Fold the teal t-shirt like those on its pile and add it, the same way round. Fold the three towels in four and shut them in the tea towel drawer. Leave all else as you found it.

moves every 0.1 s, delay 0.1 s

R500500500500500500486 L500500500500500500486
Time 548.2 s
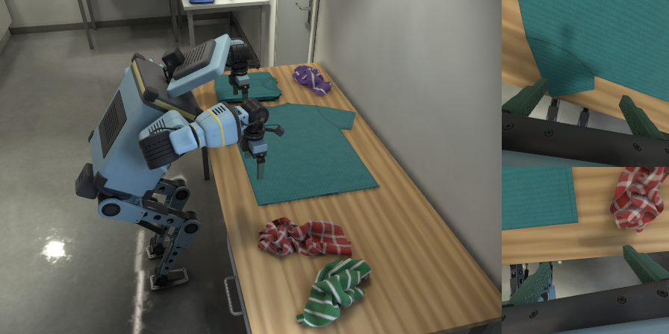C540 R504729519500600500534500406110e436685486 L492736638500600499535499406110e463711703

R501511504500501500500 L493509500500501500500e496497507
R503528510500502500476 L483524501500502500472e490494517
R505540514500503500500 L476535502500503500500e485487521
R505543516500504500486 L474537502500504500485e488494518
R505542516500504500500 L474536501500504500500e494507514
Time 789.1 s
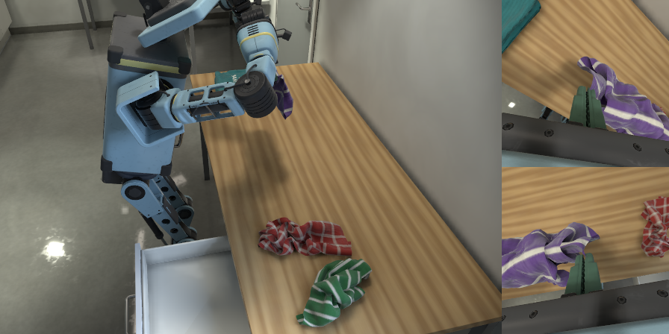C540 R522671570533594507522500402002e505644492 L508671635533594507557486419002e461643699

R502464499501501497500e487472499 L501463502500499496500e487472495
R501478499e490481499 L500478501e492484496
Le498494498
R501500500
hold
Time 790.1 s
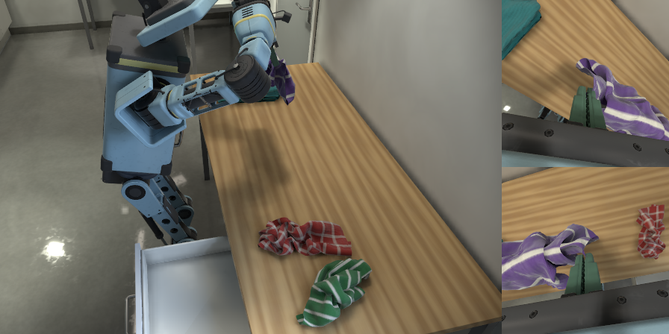C540 R523659569536593508521500402002e500632492 L509659635536593507557484420002e456633697

hold
hold
hold
hold
hold
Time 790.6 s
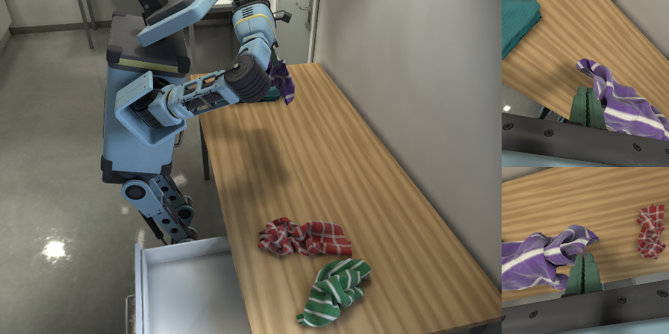C540 R523659569536593508521500402002e500632492 L509659635536593507557484420002e456633697

hold
R506495483500500500540 L509492500
R512491468500499500540 L517485499
R513494467501497499540 L520483498501501499500
R511503477502495497538 L520485498502502498500
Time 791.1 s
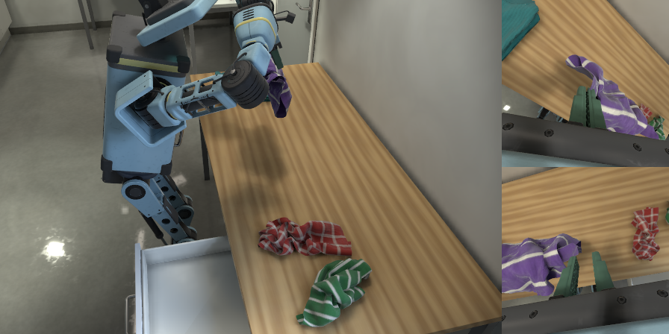C540 R526657561536593508522500402029e498633486 L513655635536593507557484420002e458632695

R509514491502491496500 L520487501503503497500
R507522502503487495500 L520488502504504496500
R505527506504486494500 L521489501504505495500
R505527506504486493500 L521489500504505495500
R505527506504485494500 L520489499504505496500
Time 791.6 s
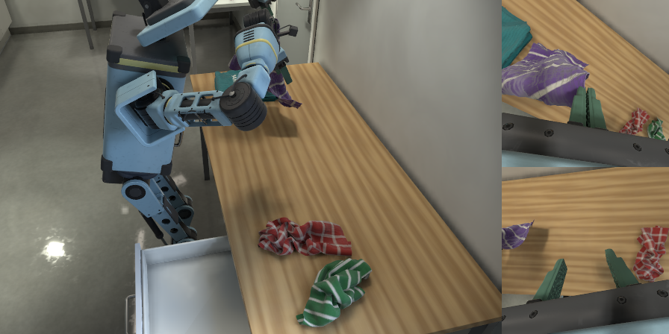C540 R530667558541589521541502409060e497643476 L524649635543590510550485415002e461629689

R505527507504485494500 L520488500504505496500
R505527507504486494500 L521488501504505495500
R504527506504486494500 L521489500504505495500
R504527506504486494500e495519487 L520489500504505495500
R504527507504486494500e495518488 L519489500504505495500e502495492
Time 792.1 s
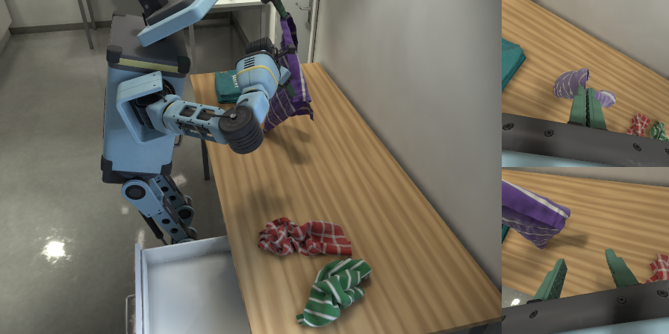C540 R533681562543582539565502424060e496656468 L536642634551585512541488410002e464627684

R502527510504486495500e497519491 L517490500503504496500
R500526515504485495504e499518496 L514490500503504497500
R498529521503485497500 L509495501
R496530527503485498507 L505497501500501499500
R495530531503485498500 L503499501
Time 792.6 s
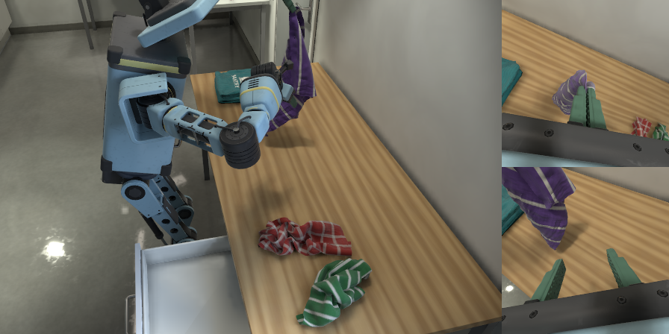C540 R533696570537575555583500444067e495665465 L543638634556582513535491407002e465625680

R494529532504484498503 L502498501
R493529532504484499500 L502497500
R494527529503486499500
R496516518502492499500
R498506506
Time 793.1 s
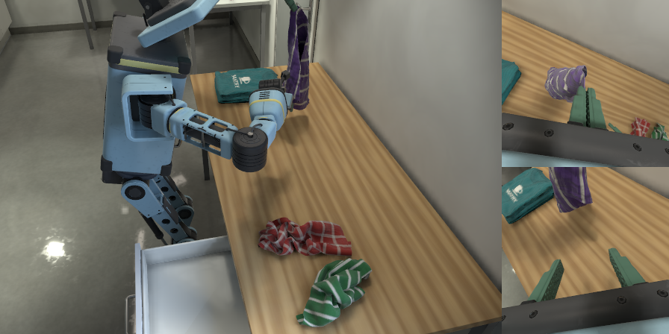C540 R531711586522571567595500469070e501675473 L544637634556582512535490407002e466625679

hold
R500500499500500500500
hold
hold
hold
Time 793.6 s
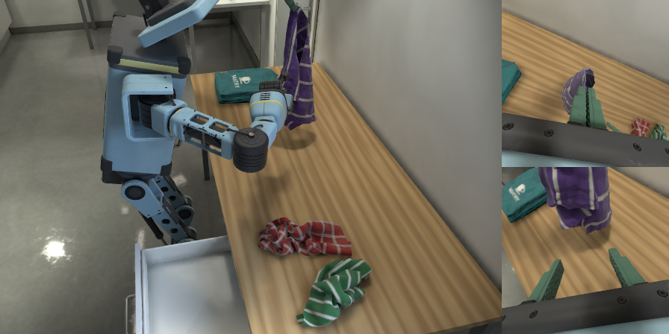C540 R531712586522570568595500469070e501677474 L544637634556582512535490407002e466625679

hold
hold
hold
hold
hold
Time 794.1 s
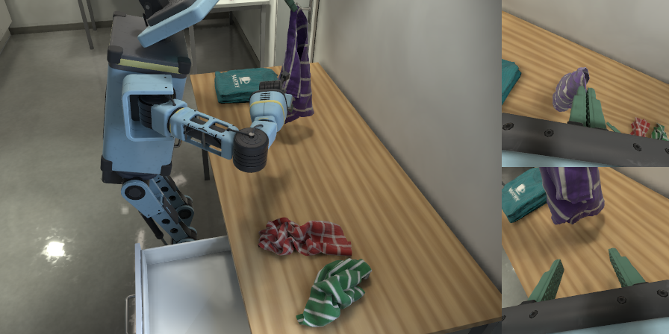C540 R531712586522570568595500469070e502676474 L544637635556582512535490407002e466625679

hold
hold
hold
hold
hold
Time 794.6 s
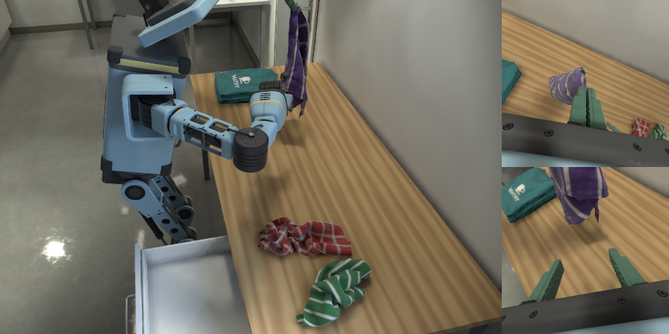C540 R531712586522570568595500469070e502676474 L544637635556582512535490407002e466625679

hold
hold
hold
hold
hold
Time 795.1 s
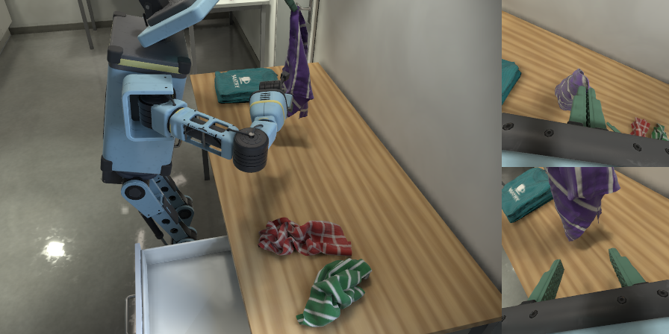C540 R531712586522570568595500469070e502676474 L544637635556582512535490407002e466625679

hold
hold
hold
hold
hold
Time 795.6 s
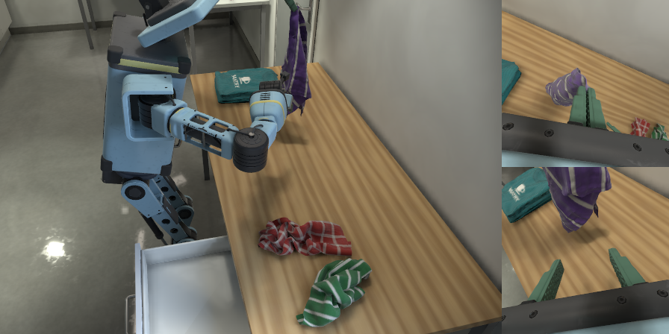C540 R531712586522570568595500469070e502676474 L544637635556582512535490407002e466625679

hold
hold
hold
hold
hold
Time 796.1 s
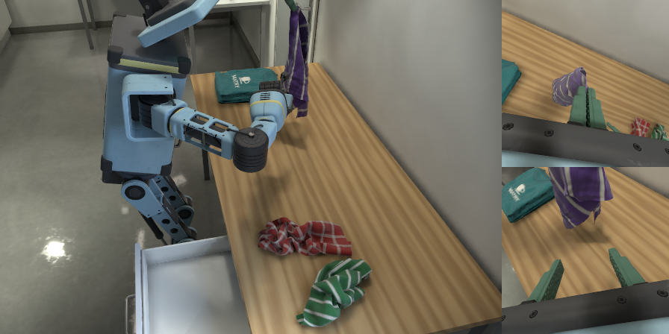C540 R531712586522570568595500469070e502676474 L544637635556582512535490407002e466625679

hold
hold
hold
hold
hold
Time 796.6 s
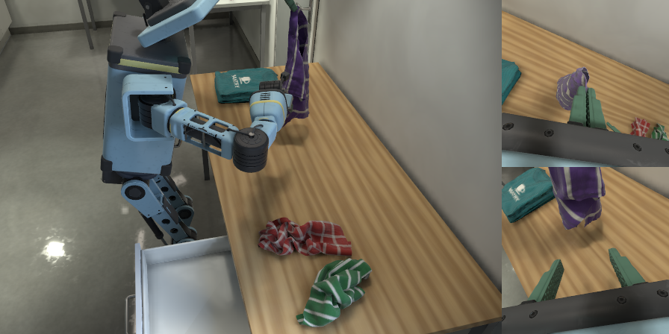C540 R531712586522570568595500469070e502676474 L544637635556582512535490407002e466625679

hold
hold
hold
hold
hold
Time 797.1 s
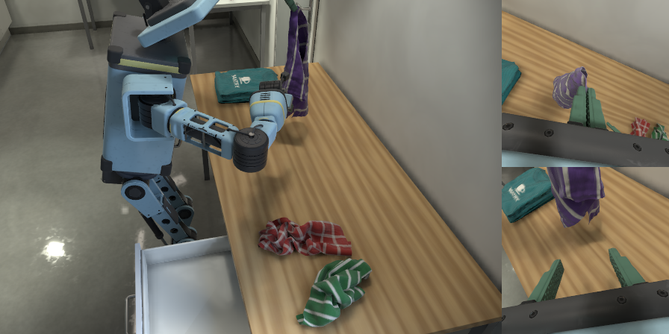C540 R531712586522570568595500469070e502676474 L544637635556582512535490407002e466625679

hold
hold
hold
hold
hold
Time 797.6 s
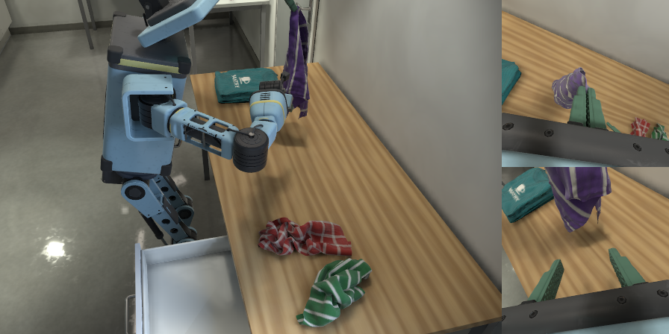C540 R531712586522570568595500469070e502676474 L544637635556582512535490407002e466625679

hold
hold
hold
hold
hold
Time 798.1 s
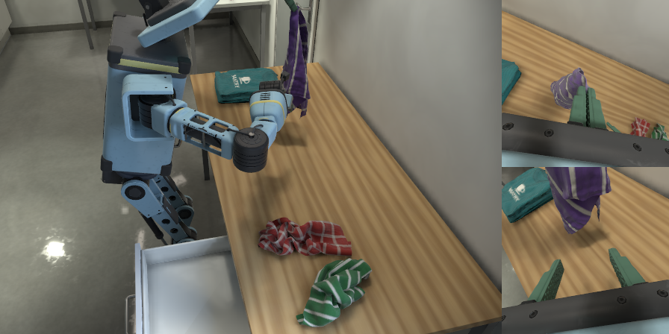C540 R531712586522570568595500469070e502676474 L544637635556582512535490407002e466625679

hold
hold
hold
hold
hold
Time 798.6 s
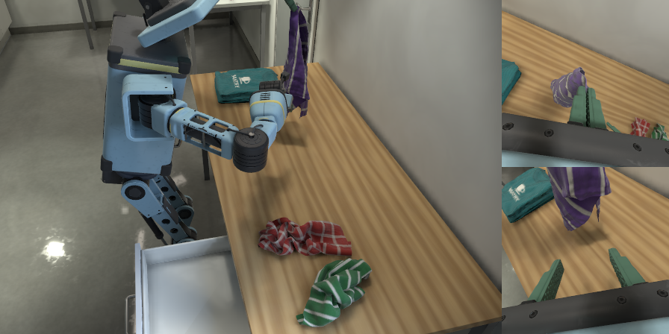C540 R531712586522570568595500469070e502676474 L544637635556582512535490407002e466625679

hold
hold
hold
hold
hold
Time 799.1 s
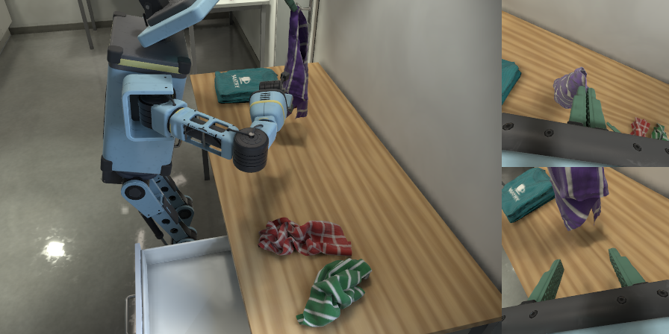C540 R531712586522570568595500469070e502676474 L544637635556582512535490407002e466625679

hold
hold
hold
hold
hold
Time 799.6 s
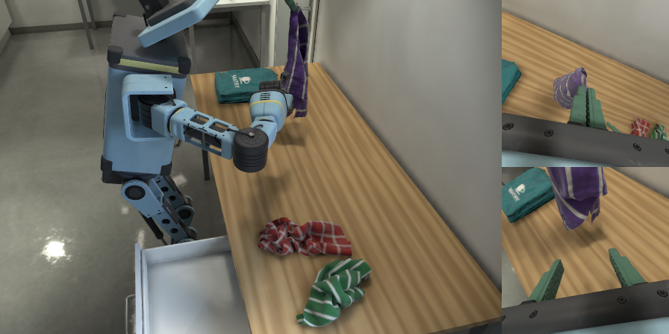C540 R531712586522570568595500469070e502676474 L544637635556582512535490407002e466625679

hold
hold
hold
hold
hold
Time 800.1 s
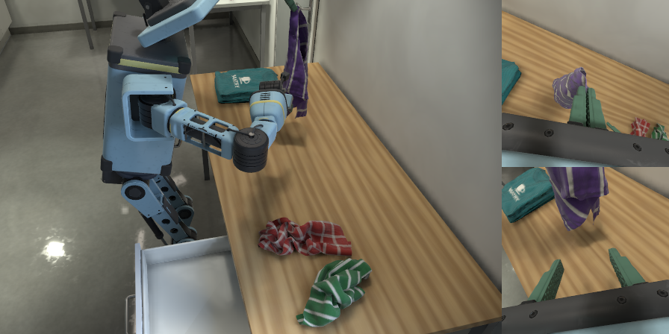C540 R531712586522570568595500469070e502676474 L544637635556582512535490407002e466625679

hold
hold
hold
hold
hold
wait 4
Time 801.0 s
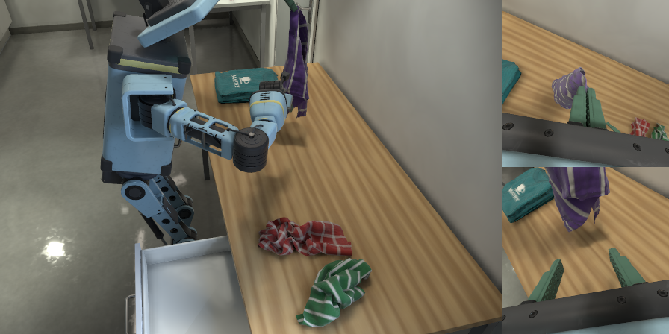C540 R531712586522570568595500469070e502676474 L544637635556582512535490407002e466625679

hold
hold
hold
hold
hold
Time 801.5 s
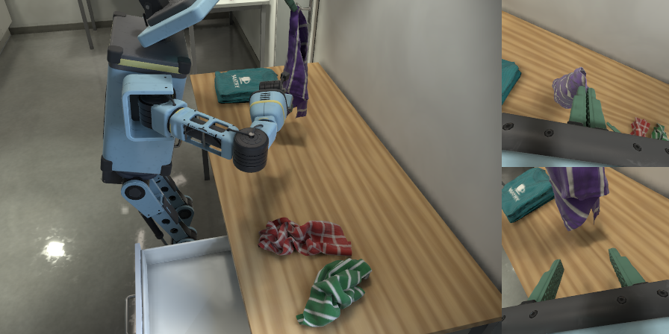C540 R531712586522570568595500469070e502676474 L544637635556582512535490407002e466625679

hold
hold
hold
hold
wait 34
R497500489e494496490 L497501490496497501500
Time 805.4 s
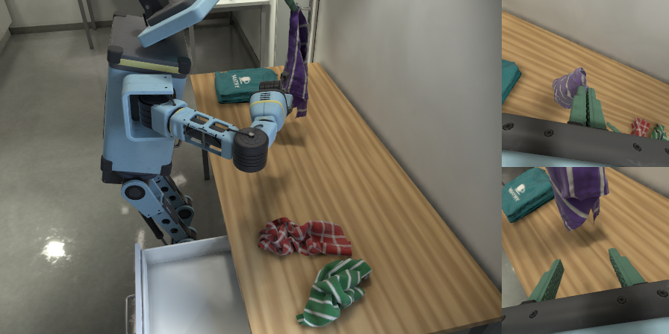C540 R531712586522570568595500469070e502676474 L544637635556582512535490407002e466625679

R494501479e488496480 L494503480491495502500
R492501473 L492504475488494503500
R491501474 L493505476488493503500
R492500476 L493505477488493503500
R493501476 L493505477488494503500
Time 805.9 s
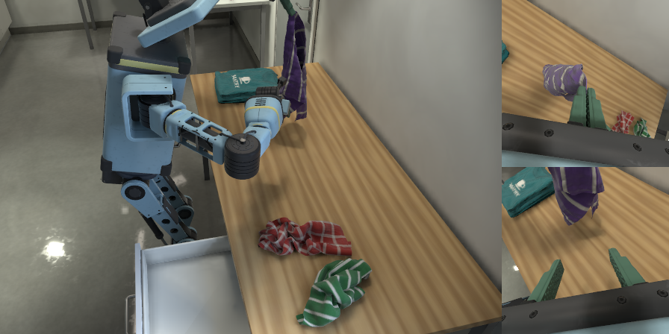C540 R527712576522570568595500469070e495676465 L541639625552585504544478413002e468626676

R493501475 L493504476488494503500
R492501475 L493504475488493503500
R492501475 L493505476488493503500
R493502476 L493506478488494504500
R493503478 L493507479488494503500
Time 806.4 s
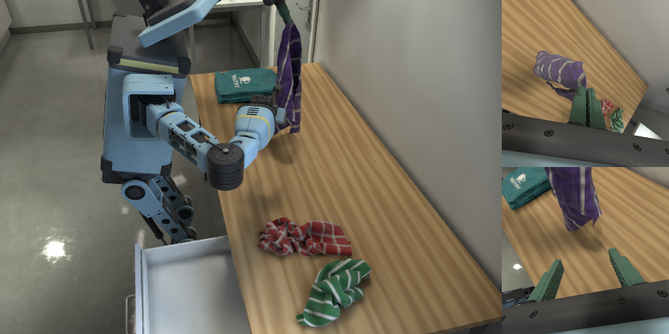C540 R523712563522570568595500469070e484675454 L536642613546588491556463426002e470627674

R493504480 L494510481489494503500
R494505484 L495516485
R495507488 L496521489498499501500
R496509492 L496525493
R496510496 L496527497
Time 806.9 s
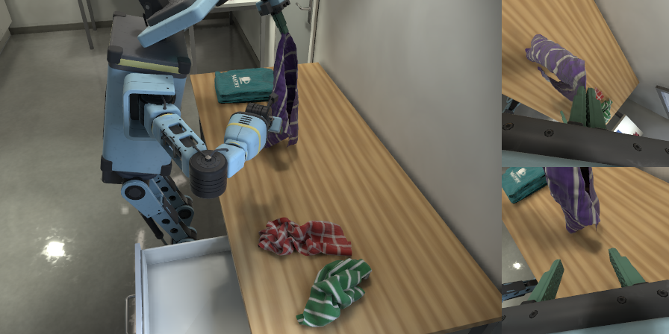C540 R519715554522570568595500469070e474675447 L533649604543588482563456436002e473631674

R496510499 L496528503
R496510502 L496528507
R496509505 L496526510
R495508508 L496526512
R495509508 L496527513e494511517
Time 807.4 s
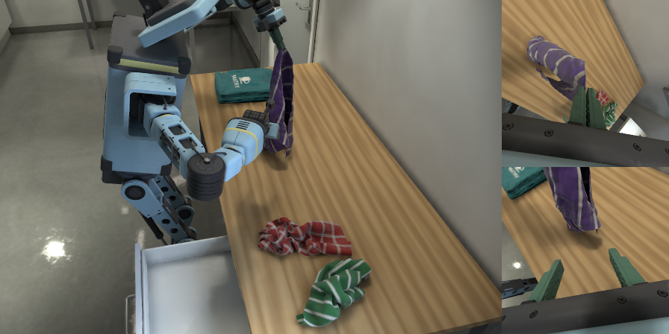C540 R517720554522570568595500469070e473676446 L531663605543588482563456436002e473638680

R496509508 L495527513
R496508508 L495525514
R495509508e507501505 L496526514
R496509508 L496526514
R496508509 L496526514
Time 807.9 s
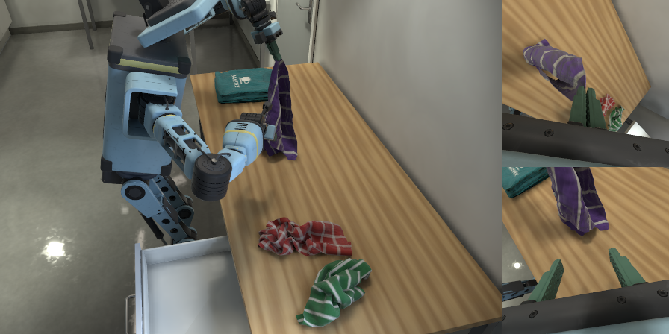C540 R515725558522570568595500469070e477678449 L528678612543588482563456436002e470645690

R496509510 L495525515
R496508511 L495525515
R496508512 L496525516500499500500
R496508513 L496525517
R497507514 L496524517
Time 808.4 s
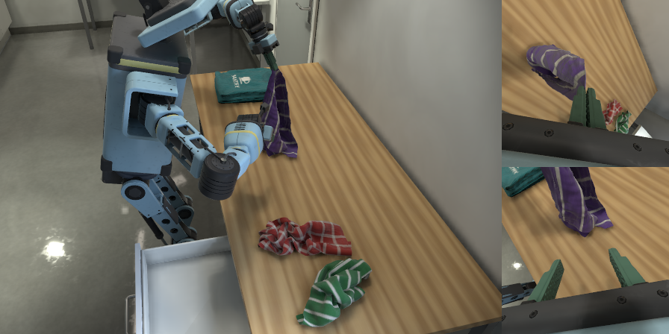C540 R513729564522570568595500469070e481681452 L526691620543588482563456436002e466654698

R497506514 L495522516
R498504509 L497514510
hold
hold
hold
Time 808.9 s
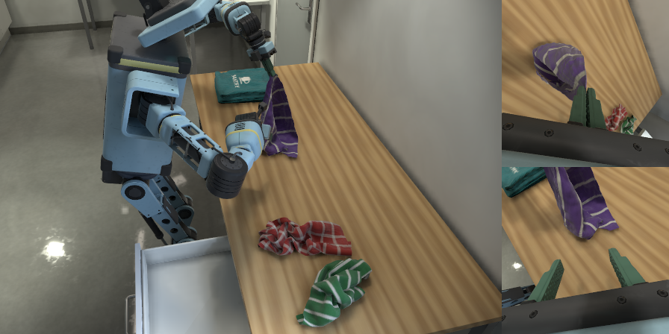C540 R512732569522570568595500469070e486685457 L525700627543588482563456436002e462659703

hold
R499501501 L500501502
R498504506 L498510507
R497507511 L496520513
R496508515 L495524517e486511513
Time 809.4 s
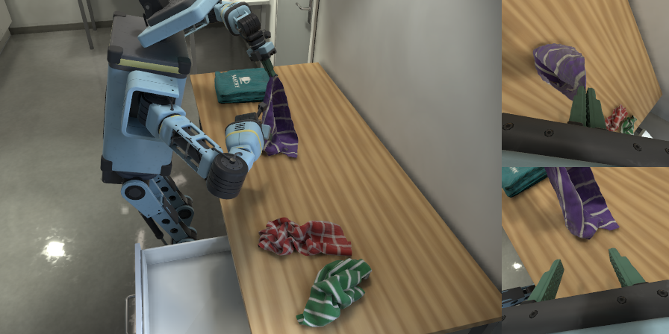C540 R511733570522570568595500469070e486685457 L525702628543588482563456436002e461660704

R496507516 L495524518e485510512
R496506514 L495524517e485511512
R496506513 L496523516
R497507513499501501500 L496521515
R498506513498503502496 L496516513
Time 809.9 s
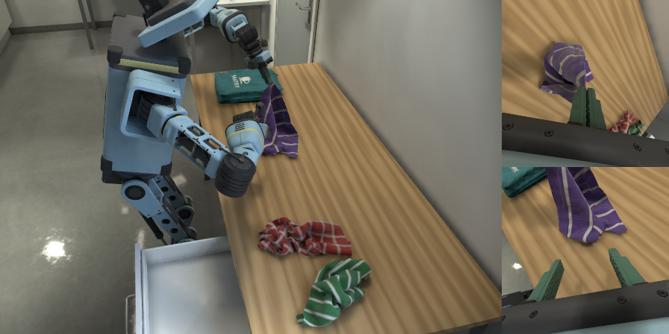C540 R509737578522571567595500469070e491691464 L522715637543588482563456436002e454666710

R498506512496507504500 L497514511502500501500
R498505511495510506497 L497511509
R498505511494510506500e514503524 L498508507503499501500
R498505510494510506497 L498507507503499501500
R499504510494511507500 L498506507503499502500
